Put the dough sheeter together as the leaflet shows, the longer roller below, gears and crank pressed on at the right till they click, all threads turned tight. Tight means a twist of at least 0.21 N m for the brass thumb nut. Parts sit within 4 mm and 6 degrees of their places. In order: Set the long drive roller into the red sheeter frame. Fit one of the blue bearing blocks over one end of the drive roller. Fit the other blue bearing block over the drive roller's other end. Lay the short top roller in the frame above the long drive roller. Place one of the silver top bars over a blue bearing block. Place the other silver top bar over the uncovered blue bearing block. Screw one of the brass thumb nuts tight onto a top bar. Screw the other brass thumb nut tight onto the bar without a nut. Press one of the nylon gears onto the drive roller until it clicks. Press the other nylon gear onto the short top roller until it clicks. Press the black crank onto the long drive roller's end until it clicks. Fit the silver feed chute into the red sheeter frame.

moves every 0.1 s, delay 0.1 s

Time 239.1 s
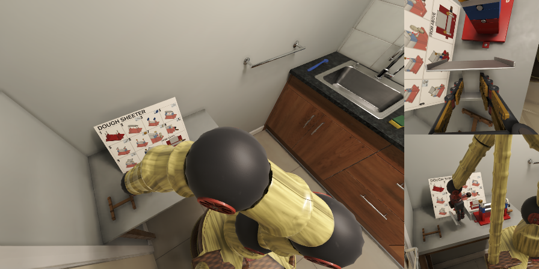C555 R445693320493590542567536435039e515549271

R502493491514488491500
R502496490514489491500
R502498489514490490500
R502501489514490490500
R502503491514490489500
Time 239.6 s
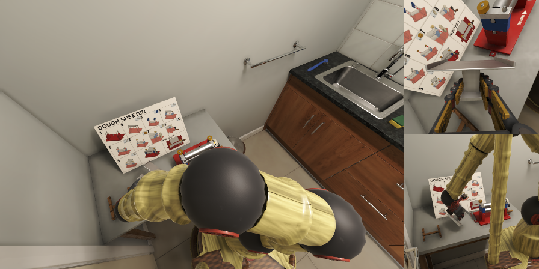C555 R446691316496578562584537459039e512553266

R502504492513490489500
R503506493513491488500
R502507494513492488500
R502508496514492487500
R502508497514493487500
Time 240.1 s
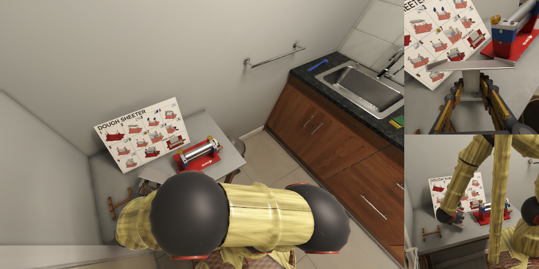C555 R446694313498562579595525482039e501561260

R502508497513493487500
R502508498513494487500
R502509499511495488500
R502509499509496490500
R501507499505497495500
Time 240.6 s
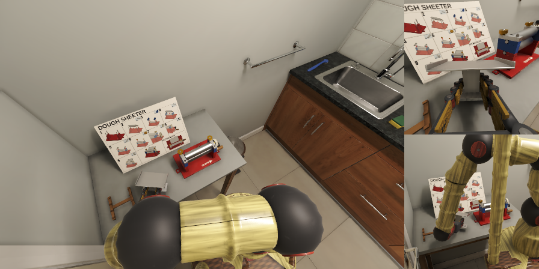C555 R447699312501542591600504497039e487573254

R502506499502499498500
hold
Re501506500
hold
hold
